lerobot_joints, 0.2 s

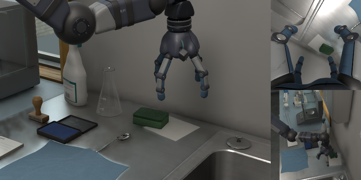R joints 28 40 71 1 -106 -109, 464 -244 1087, 7 -3 -100, 17 98 -2, 130, tips 0 -73 147, 73 0 147, 0 73 147, -73 0 147. Torso joints 588. Base. Camera -495 -768 1498, 76 53 -36, 57 -82 0
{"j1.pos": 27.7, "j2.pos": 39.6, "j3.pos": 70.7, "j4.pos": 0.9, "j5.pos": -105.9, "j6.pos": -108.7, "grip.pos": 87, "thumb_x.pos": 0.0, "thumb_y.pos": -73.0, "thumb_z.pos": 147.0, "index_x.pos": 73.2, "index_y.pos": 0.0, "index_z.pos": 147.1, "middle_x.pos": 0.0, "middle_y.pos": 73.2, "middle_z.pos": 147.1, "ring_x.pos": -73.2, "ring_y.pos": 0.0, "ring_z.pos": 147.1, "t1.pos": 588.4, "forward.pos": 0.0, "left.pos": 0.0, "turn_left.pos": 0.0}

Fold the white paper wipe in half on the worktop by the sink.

{"j1.pos": 27.2, "j2.pos": 38.5, "j3.pos": 69.9, "j4.pos": 0.1, "j5.pos": -101.0, "j6.pos": -101.4, "grip.pos": 77, "thumb_x.pos": 0.0, "thumb_y.pos": -68.0, "thumb_z.pos": 147.0, "index_x.pos": 62.2, "index_y.pos": 0.0, "index_z.pos": 147.1, "middle_x.pos": 0.0, "middle_y.pos": 62.2, "middle_z.pos": 147.1, "ring_x.pos": -62.2, "ring_y.pos": 0.0, "ring_z.pos": 147.1, "t1.pos": 588.4, "forward.pos": 0.0, "left.pos": 0.1, "turn_left.pos": 0.0}
